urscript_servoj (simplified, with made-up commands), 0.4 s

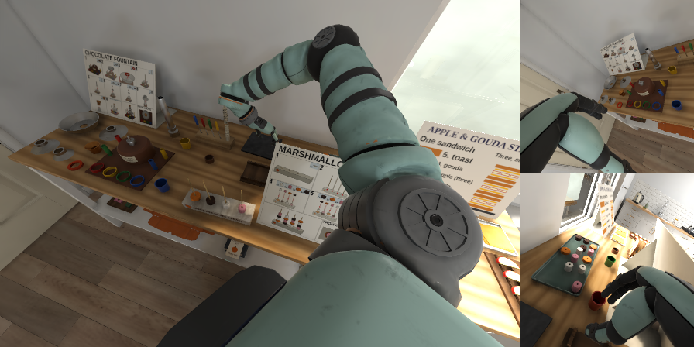R joints 106 59 -127 81 -110 113 -26, 477 -412 180, 13 -28 -95, -90 -43 0, 39, tips 12 13 104, 17 65 105, 3 65 105. L joints 135 74 -81 113 135 -107 103, 415 145 519, 0 0 -100, -100 0 0, 81, tips 13 10 103, 18 -89 104, 3 -90 105. Torso joints 265. Base. Head -39 47. Camera 108 -51 607, 46 -43 -78, -62 -78 6
right: servoj([1.8559, 1.0253, -2.2130, 1.4161, -1.9180, 1.9667, -0.4520])
right: rq_move(130)
right: set_thumb([0.012, 0.013, 0.104])
right: set_index([0.017, 0.065, 0.105])
right: set_middle([0.003, 0.065, 0.105])
left: servoj([2.3644, 1.2869, -1.4189, 1.9646, 2.3602, -1.8690, 1.7955])
left: rq_move(0)
left: set_thumb([0.013, 0.010, 0.103])
left: set_index([0.018, -0.089, 0.104])
left: set_middle([0.003, -0.090, 0.105])
set_torso([0.265])
set_base([0.000, 0.000, 0.0000])
set_head([-0.6763, 0.8122])

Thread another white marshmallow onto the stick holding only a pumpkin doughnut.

right: servoj([1.7331, 1.1633, -2.2448, 1.3777, -1.9579, 1.8053, -0.4754])
set_base([0.000, 0.000, 0.0001])
